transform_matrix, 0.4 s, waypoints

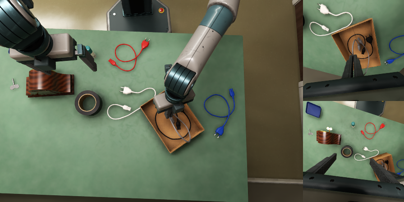R 705 -199 353, 0 0 -100, 0 100 0, 128. L 855 102 157, 29 -6 -96, -27 95 -14, 4. Camera 903 27 906, -14 2 -99, 9 100 0
right matrix: -1.000 0.001 -0.002 0.705 0.001 1.000 0.000 -0.199 0.002 0.000 -1.000 0.353; gripper: 0.128
left matrix: -0.919 -0.271 0.287 0.855 -0.299 0.952 -0.059 0.102 -0.258 -0.140 -0.956 0.157; gripper: 0.004

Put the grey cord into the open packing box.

right matrix: -1.000 0.001 -0.001 0.705 0.001 1.000 0.000 -0.198 0.001 0.000 -1.000 0.353
left matrix: -0.962 0.132 0.240 0.828 0.124 0.991 -0.048 0.083 -0.244 -0.017 -0.970 0.075; gripper: 0.000
